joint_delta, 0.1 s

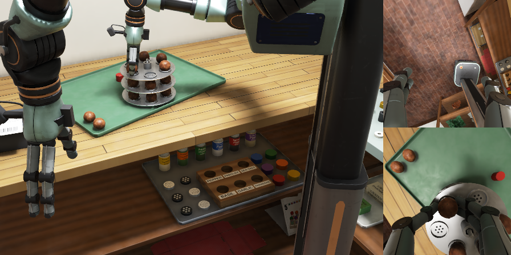R joints 5 37 97 38 -93 85, 467 -416 990, 12 2 -99, 17 -98 0, 30, tips 0 -24 145, 12 23 147, -12 23 147. L joints -33 138 119 116 -38 122, 419 366 1153, 0 0 -100, 0 -100 0, 126, tips 0 75 145, 12 -74 147, -12 -74 147. Torso joints 894. Base. Camera 143 951 1620, 8 -85 -52, -100 -9 -1

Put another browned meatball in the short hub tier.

R500500501500500500505t500498500i500503500m500503500 B500500500
